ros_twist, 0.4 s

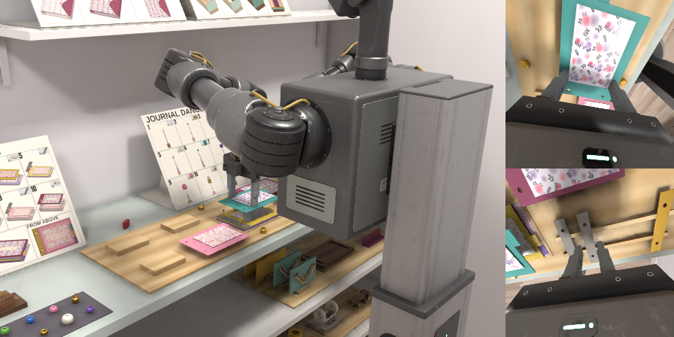R 430 -266 877, 0 0 -100, 4 -100 0, 27. L 459 -53 899, 0 0 -100, -100 -5 0, 74. Base. Camera -556 945 1466, 66 -68 -32, -71 -70 1

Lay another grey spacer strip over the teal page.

right_twist: {linear: {x: 0.001, y: -0.001, z: -0.048}, angular: {x: 0.00, y: 0.01, z: -0.02}}
right_gripper: {position: 0.014}
left_twist: {linear: {x: 0.001, y: 0.008, z: -0.038}, angular: {x: 0.00, y: 0.00, z: 0.00}}
left_gripper: {position: 0.068}
cmd_vel: {linear: {x: 0.000, y: 0.000}, angular: {z: 0.000}}
